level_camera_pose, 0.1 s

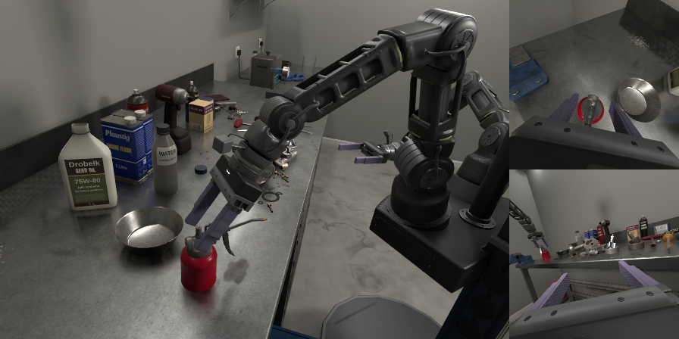R 418 519 1154, -95 -3 -30, -30 0 95, 108. L -74 401 483, -52 82 -23, -41 0 91, 68. Camera 1426, 4 47 88, 100 -8 0
R604630539405497470470500595108 L482600371448582477459500591068

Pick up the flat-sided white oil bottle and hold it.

L480591373447582477459500591065
